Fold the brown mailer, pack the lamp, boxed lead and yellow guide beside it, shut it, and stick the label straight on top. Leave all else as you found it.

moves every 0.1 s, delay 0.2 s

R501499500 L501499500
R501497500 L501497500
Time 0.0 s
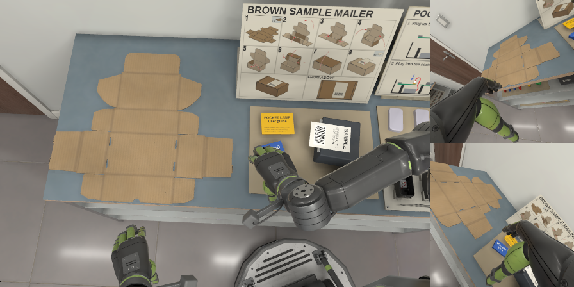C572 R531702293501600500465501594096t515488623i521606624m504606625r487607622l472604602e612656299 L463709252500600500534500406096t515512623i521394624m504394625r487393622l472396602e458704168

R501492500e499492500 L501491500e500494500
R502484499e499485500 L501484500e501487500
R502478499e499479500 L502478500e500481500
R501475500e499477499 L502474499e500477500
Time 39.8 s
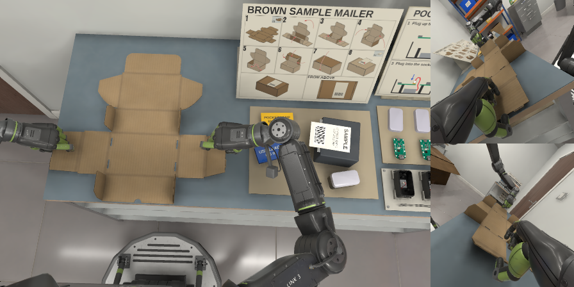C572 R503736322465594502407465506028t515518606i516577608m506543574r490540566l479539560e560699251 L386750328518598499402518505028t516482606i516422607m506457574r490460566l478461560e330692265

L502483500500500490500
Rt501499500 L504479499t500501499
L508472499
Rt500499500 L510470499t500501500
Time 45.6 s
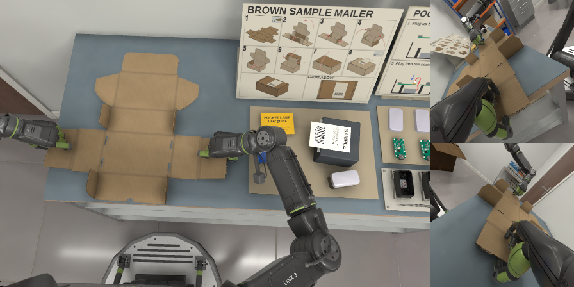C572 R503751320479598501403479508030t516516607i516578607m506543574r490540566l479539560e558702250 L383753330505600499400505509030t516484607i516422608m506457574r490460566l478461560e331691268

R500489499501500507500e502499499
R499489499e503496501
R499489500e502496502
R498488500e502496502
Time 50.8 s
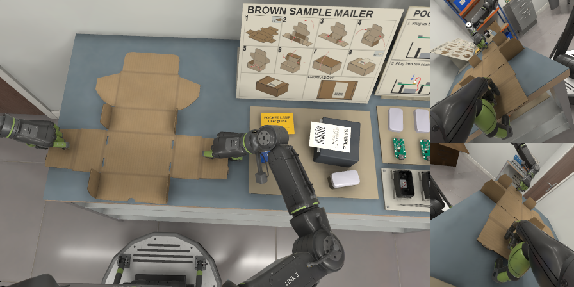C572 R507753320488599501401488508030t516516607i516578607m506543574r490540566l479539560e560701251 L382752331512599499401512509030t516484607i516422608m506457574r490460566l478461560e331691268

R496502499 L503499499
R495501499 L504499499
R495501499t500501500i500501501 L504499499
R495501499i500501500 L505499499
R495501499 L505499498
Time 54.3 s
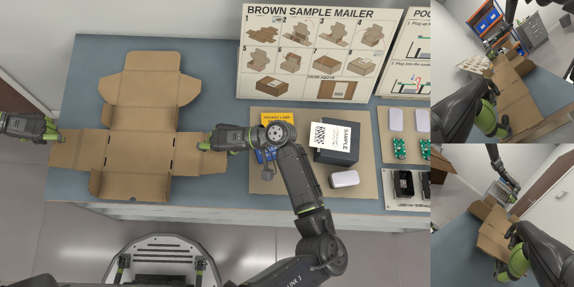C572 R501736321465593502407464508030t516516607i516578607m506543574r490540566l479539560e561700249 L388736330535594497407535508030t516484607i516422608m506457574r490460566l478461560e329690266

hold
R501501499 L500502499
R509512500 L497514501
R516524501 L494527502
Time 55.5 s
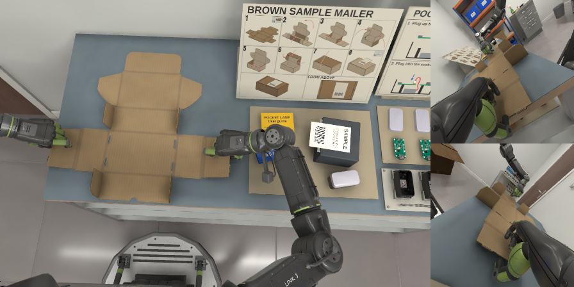C572 R507751321478598502403478508029t516516607i516578607m506543574r490540566l479539560e559701250 L385750331522598498403522508030t516484607i516422608m506457574r490460566l478461560e332693268

R503492498500500496500 L497492499
L499497499500500501500
R500499500
hold
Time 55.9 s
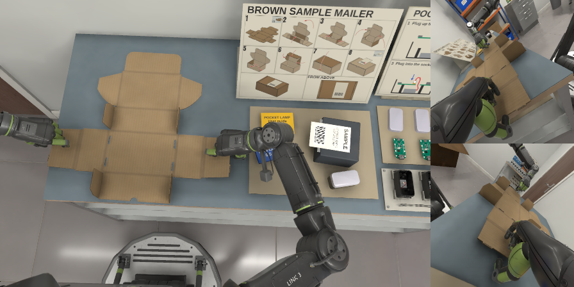C572 R509749321488599501401488508030t516516607i516578607m506543574r490540566l479539560e561698251 L383749331512599499401512508030t516484607i516422608m506457574r490460566l478461560e331690268

hold
hold
R499504498 L500503497
R498509497 L499508496
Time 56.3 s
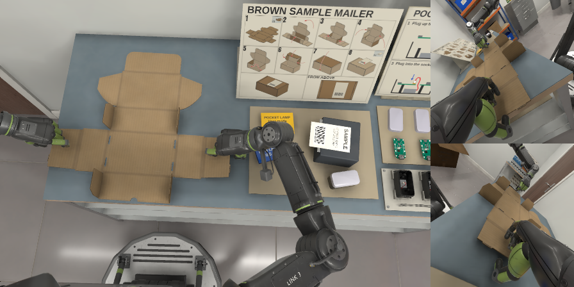C572 R509749321488599501401488508030t516516607i516578607m506543574r490540566l479539560e561698251 L383749331512599499401512508030t516484607i516422608m506457574r490460566l478461560e331690268

R498509498 L500509498500501500500e502501502
R498507499 L502506499
R497504499 L504502499
R496502499 L504500499
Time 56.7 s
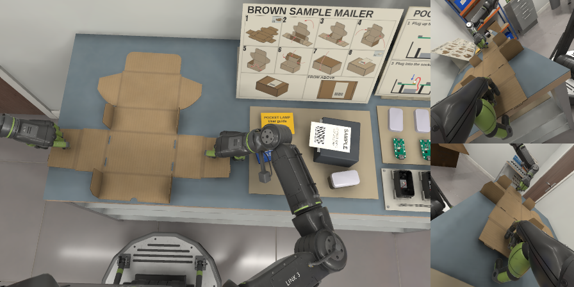C572 R509752321488599501401488509030t516516607i516578607m506543574r490540566l479539560e560699251 L382752330512599499401512508030t516484607i516422608m506457574r490460566l478461560e331691268

R495502499500499500500t500501500 L505499499
R494502499 L505499499
R494501499 L503499499
R494501499
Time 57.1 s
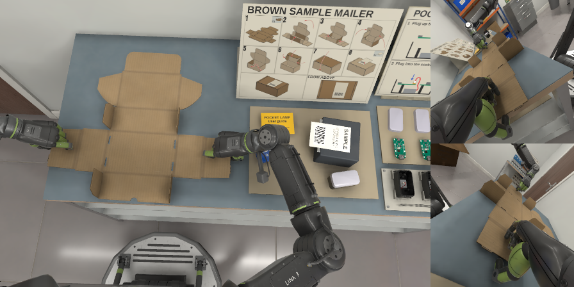C572 R507753321488599501401488508030t516516607i516578607m506543574r490540566l479539560e560700251 L384753330512599499401512509030t516484607i516422608m506457574r490460566l478461560e332691268

Ri500500501
hold
R496502498 Lt500499500
hold
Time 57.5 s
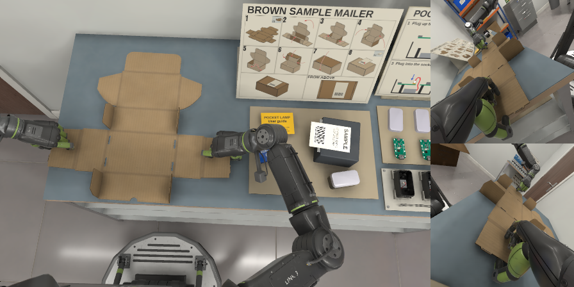C572 R506752321488599501401488508030t516515607i516578607m506543574r490540566l479539560e559700252 L385753330512599499401512509031t516485607i516422608m506457574r490460566l478461560e332691268

Rt500502499 L502497499
L504485499500500501500t500498499
L509472499500500502500
L523469498501500502500
Ri499501501 L538474496500500502500t499497498
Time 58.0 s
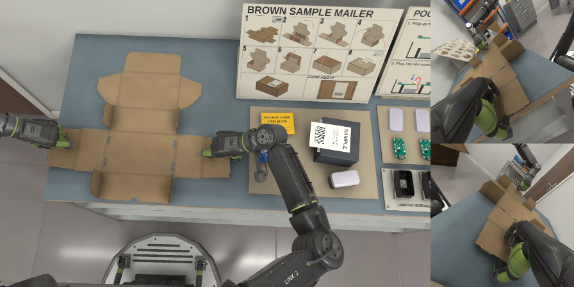C572 R506753321488599501401488508030t516515607i516577607m506543574r490540566l479539560e559700252 L385749330511599499401511508031t517486608i516422608m506457574r490460566l478461560e331690268

L547485496500500503500t499497499
R499501499 L552494496500500503500t499497499e516501518
Ri500500499 L559504493499501502500
R501501501500500500500 L501500501500500500500t497493498 B500500500
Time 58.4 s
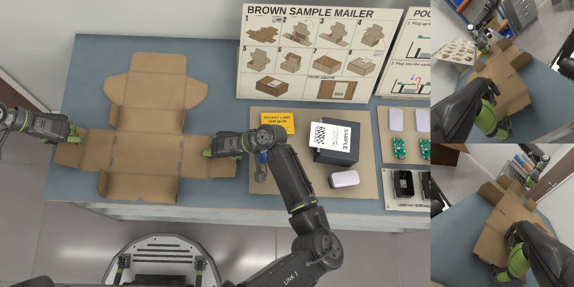C572 R506753321489599501401489508030t516516607i516578608m506543574r490540566l479539560e559700252 L398738330505600501400505507033t518487608i516422608m506457574r490460566l478461560e332687271

L483495507501499499500
hold
Ri500500501 Lt499500500
Lt500501500
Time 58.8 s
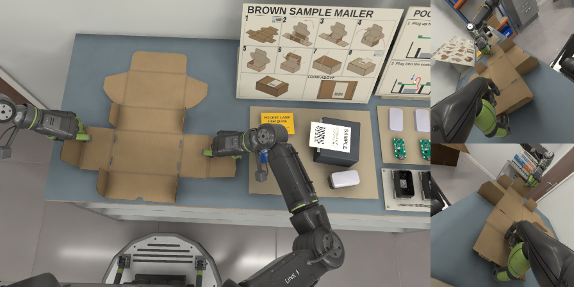C572 R507753321489599501401489508028t516517606i516578607m506543574r490540566l479539560e559700252 L404736330504600501400504508027t515481606i516422608m506457574r490460566l478461560e334686274

Rt499499500 L500498499t500502501
hold
Lt501502501
R500500499
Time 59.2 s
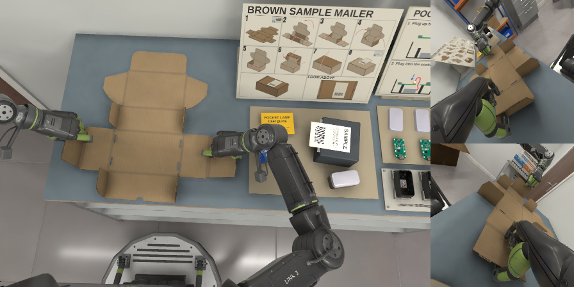C572 R507753321488599501401488508029t516517607i516578608m506543574r490540566l479539560e559700252 L404735330504600501400504507028t515482606i516422608m506457574r490460566l478461560e334686274

Rt500499500 Lt501501500
Lt501501500
L499495499
L497489499
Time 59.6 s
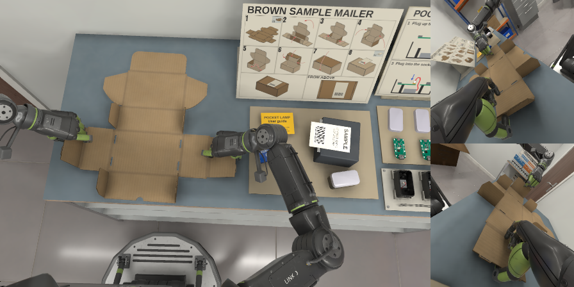C572 R506753321489599501401488508029t515516607i516578608m506543574r490540566l479539560e559700252 L403735330504600501400504507030t516484607i516422608m506457574r490460566l478461560e334686274

L503483499
L515479498499500501500
L530483497499500502500
Rt501499500i500500499 L544492495499501502500e521499521
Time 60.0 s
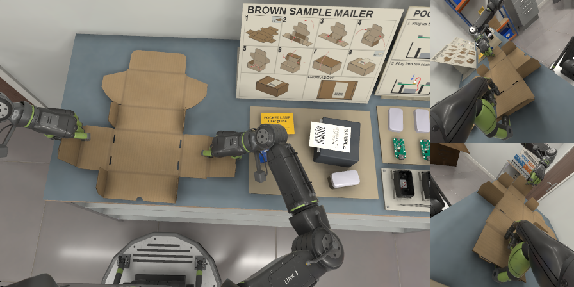C572 R506753321489599501401489508029t515516607i516578608m506543574r490540566l479539560e559700252 L404730330504600501400504507031t516485607i516422608m506457574r490460566l478461560e334685275

L552500494499501502500t500499499e527502523
L553505495e530505522
L551510495500500501500
Ri500500501 L549515495
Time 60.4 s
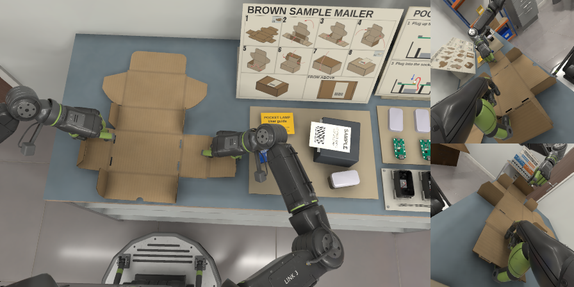C572 R506753321489599501401489508029t516516607i516578607m506543574r490540566l479539560e559700252 L424728328501600499400501508030t516484607i516422608m506457574r490460566l478461560e342684283

L540522496t500501500
L524530497
L510534498
L502536498
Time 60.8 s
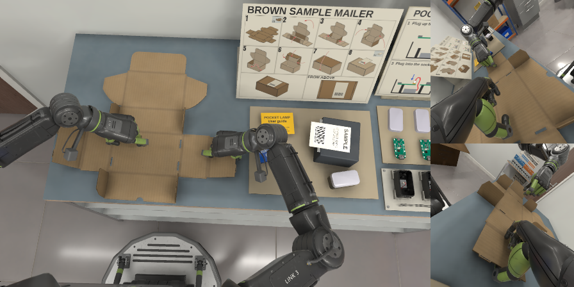C572 R506753321489599501401489508029t516516607i516578608m506543574r490540566l479539560e559700252 L443737327499600499400500508030t516484607i516422608m506457574r490460566l478461560e356689290

R500499499500500504500 L499532499
R502496499500500509500 L499523499
R502495499501501511500 L499513499
R502496499501501510500 L499505499
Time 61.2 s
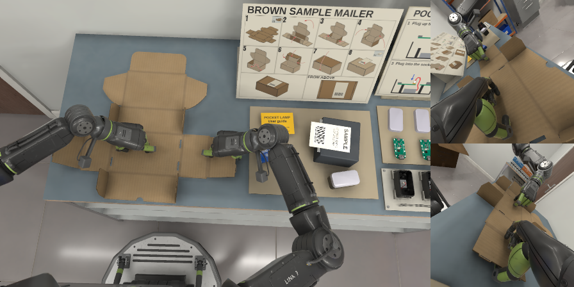C572 R506752321485599501402484508029t516516607i516578608m506543574r490540566l479539560e559700251 L444751326500600499400500508030t516484607i516422608m506457574r490460566l478461560e360696288

R501494499500500507500 Lt499500500
R499491500500499505500 Li500499500
R498487500501500504500t499500500
R497482500500500504500 Lt499500500
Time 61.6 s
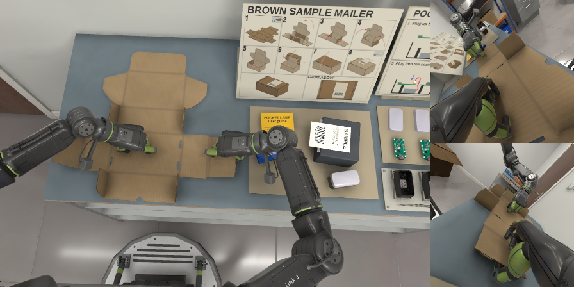C572 R507750321472596502404472508030t516516607i516578608m506543574r490540566l479539560e559702250 L445753326500600500400500508030t516484607i516422607m506457574r490460566l478461560e361697287

R495477500500500505500
R492471501501500505500t500501500
R489470500500500503500
R486469501500500502500 Lt498501500
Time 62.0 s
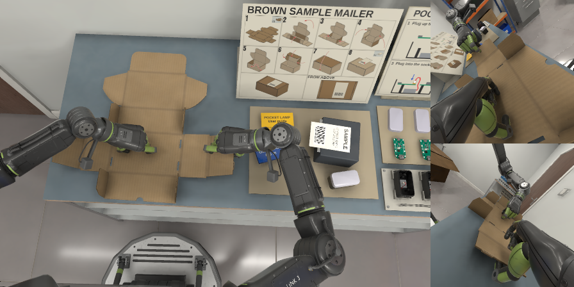C572 R505742321465594503407465508030t516515607i516578608m506543574r490540566l479539560e560701249 L444753326500600500400500508030t516484607i516422607m506457574r490460566l478461560e361697287

R482470501500500502500
R477470501500500502500
R474472502500500502500t500500499e498495510
R471475502500500502500
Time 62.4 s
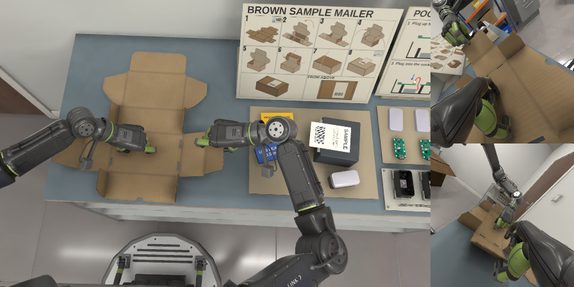C572 R498729322462592503408462508029t516516607i516578608m506543574r490540566l479539560e560699251 L445753326500600500400500508030t516484607i516422607m506457574r490460566l478461560e361697287

R469478502501500503500
R468481502501500505500 Li499499501
R467485502500500507500
R465488502501500508500
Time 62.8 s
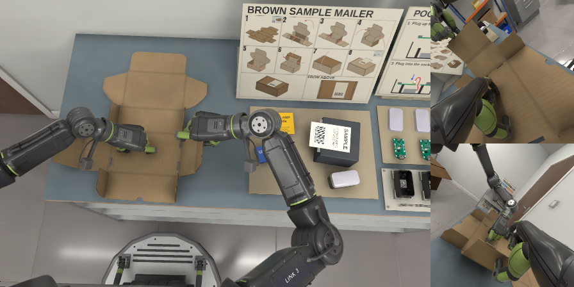C572 R485718323458591504410458507029t516516607i516578608m506543574r490540566l479539560e558698256 L445753326500600500400500508030t516484607i516422607m506457574r490460566l478461560e361697287

R465492503501500508500
R467496502501500508500
R468500502501500507500
R469503502501500507500e484511506
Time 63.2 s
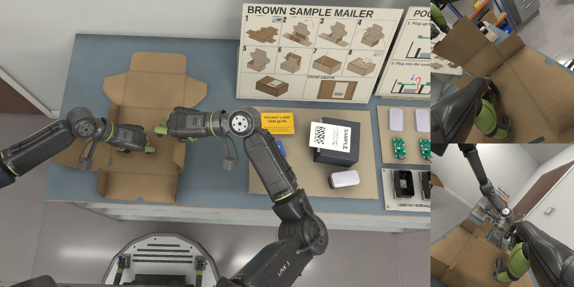C572 R470713324448585504415448507029t516516607i516578608m506543574r490540566l479539560e552702260 L445753326500600500400500508030t516484607i516422607m506457574r490460566l478461560e361698287

R477495502500501506500
R491478500
R500474499
R502486499
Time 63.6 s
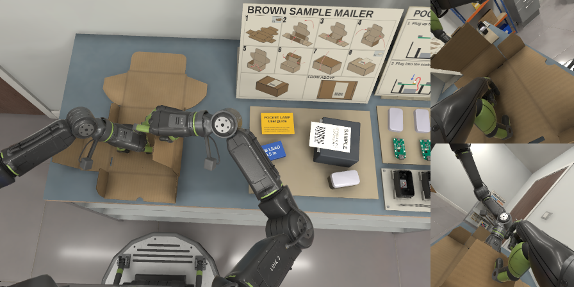C572 R459712325440580505420440507029t516516607i516578608m506543574r490540566l479539560e546706263 L445753326500600500400500508030t516484607i516422608m506457574r490460566l478461560e361697287

R500497499
Rt500499500
hold
R500493500
R500482500
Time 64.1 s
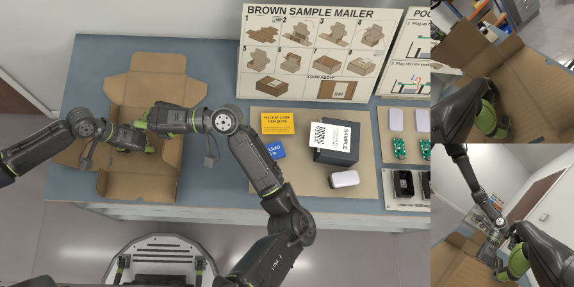C572 R459706325440580505420440507029t516516607i516578608m506543574r490540566l479539560e547704265 L445753326500600500400500508030t516484607i516422608m506457574r490460566l478461560e361697287

R500481499
R500490499
R499501500500500496500 L497496499500500499500t498501501
R496512500499500489500 L494482499500500496500
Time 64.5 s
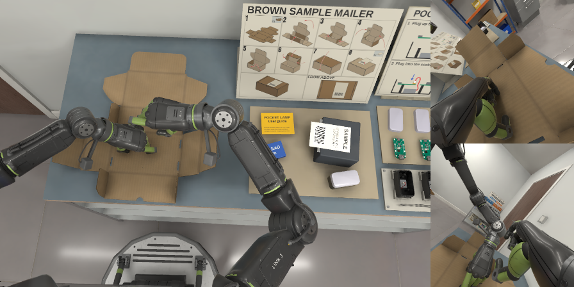C572 R459701325440580505420440507030t516516607i516578608m506543574r490540566l479539560e547702266 L445753326500600500400500508030t516484607i516422608m506457574r490460566l478461560e361697287

R493520499499499484500 L485468500499500493500t501500500e479488496
R493523498499499483500 L470462501499500492500i500501499
R494526498499500483500 L459464502500500491500
R495530499499500482500 L454471501499500490500
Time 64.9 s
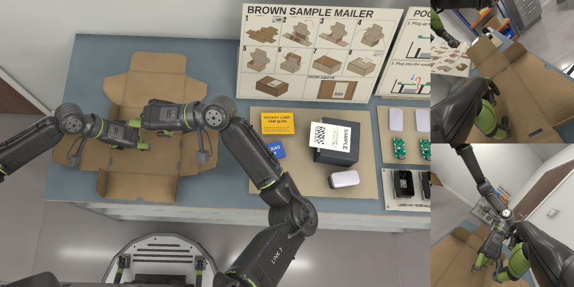C572 R458708326455589503411455507030t516516607i516578608m506543574r490540566l479539560e547699269 L440744327507600499401507508031t515485607i516421608m506457574r490460566l478461560e356695286

R495533499499500482500 L451480502499500491500
R496534500499500482500e489495512 L448489503499500491500
R497534500499500484500e489496511 L447495503499501491500
R497534499499500485500 L447496503499501491500
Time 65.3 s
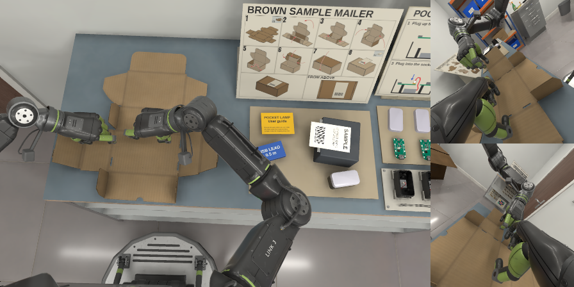C572 R457722325481598501402481508030t516516607i516578608m506543574r490540566l479539560e543697274 L420733328521598499402521507031t516485607i516422607m506457574r490460566l478461560e341691278

R498535499500500489500 L448499503499500492500
R499534499 L451506502499500494500
R501535498 L464516501499500496500e496501494
R502535499 L485526500500500497500
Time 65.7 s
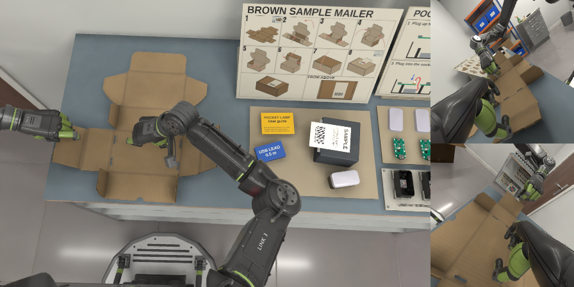C572 R456738325500600500400500508030t516516607i516578608m506543574r490540566l479539560e538697278 L397732330534594497406534507031t516485607i516422607m506457574r490460566l478461560e332691268

R502530499 L504526499500500499500
R501520499 L517516498
R501510499 L519503498
R501506498 L515493498
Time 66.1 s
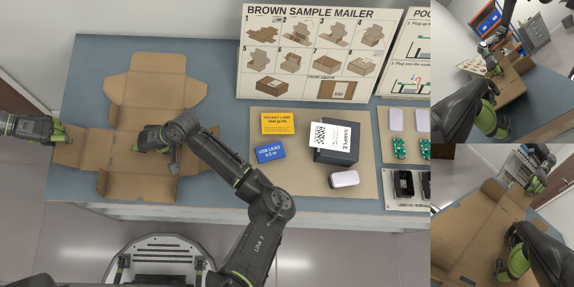C572 R456752325500600500400500508030t516516607i516578608m506543574r490540566l479539560e536703275 L392742330538593497408538507031t516485607i516422607m506457574r490460566l478461560e332694267

L511485499500500500500
L510480500500500499500
L514476499
L519472499500500498500
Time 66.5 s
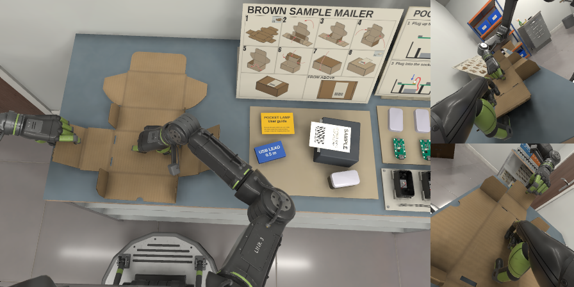C572 R456752325499600501400499508029t516516607i516577607m506543574r490540566l479539560e535703275 L398738330538593497408538507031t516485607i516422607m506457574r490460566l478461560e333694268

L522472498500500497500
L525473498500500496500e502494506
Ri500501501 L526476498500500495500t500499500
L525480498499500495500
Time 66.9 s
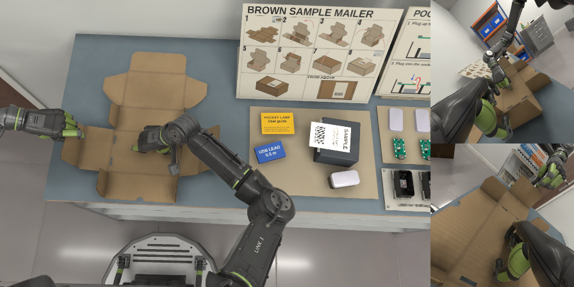C572 R456752325500600501400500508029t516516607i516577607m506543574r490540566l479539560e535703275 L407727329541591497409541507031t516485607i516422607m506457574r490460566l478461560e333692269

L526483498499500494500
Ri499501501 L527484498500500493500
L521478498500500495500
L509465498
